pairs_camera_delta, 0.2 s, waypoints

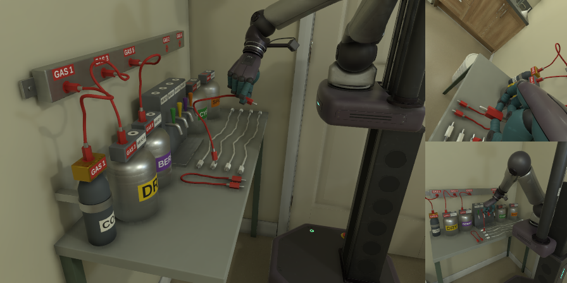R 90 -109 903, -13 88 46, -39 39 -84, 3, tips 18 34 106, 19 58 107, 6 45 63, -11 43 56, -22 42 51. Base. Camera 508, 0 -91 -41

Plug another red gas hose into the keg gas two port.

position x=+17 y=-48 z=+49 rotation rx=+3.0 ry=-6.2 rz=+8.7 grip=-3 thumb thumb_x=+3 thumb_y=+19 thumb_z=-13 index index_x=+4 index_y=-20 index_z=-12 middle middle_x=+0 middle_y=+0 middle_z=+1 ring ring_x=+0 ring_y=+0 ring_z=+0 little little_x=+1 little_y=+0 little_z=+0 | base forward=+0 left=+0 turn_left=+0.0
